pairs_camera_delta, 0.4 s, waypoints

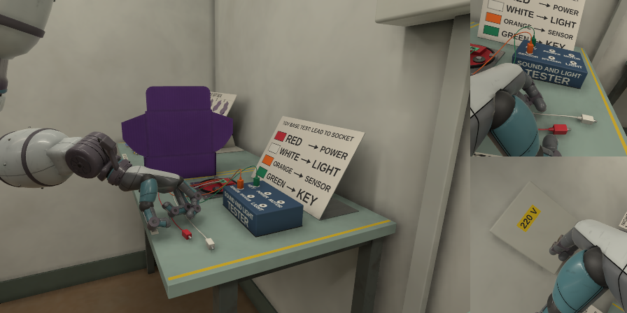R -28 -402 441, 45 -14 88, 89 12 -43, 119, tips 21 -13 152, 30 130 154, 6 130 155. L -123 149 664, 47 83 -31, -73 16 -66, 26, tips 24 -26 133, 25 -90 135, 9 -54 93. Camera 335, 1 -97 -25

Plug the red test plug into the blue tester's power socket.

R: position x=+0 y=+0 z=+0 rotation rx=+0.1 ry=+0.0 rz=-0.1 thumb thumb_x=+0 thumb_y=+0 thumb_z=+0 | L: position x=+17 y=+17 z=-13 grip=-9 thumb thumb_x=+0 thumb_y=-5 thumb_z=-1 index index_x=+1 index_y=+9 index_z=+0 middle middle_x=+0 middle_y=+0 middle_z=+0
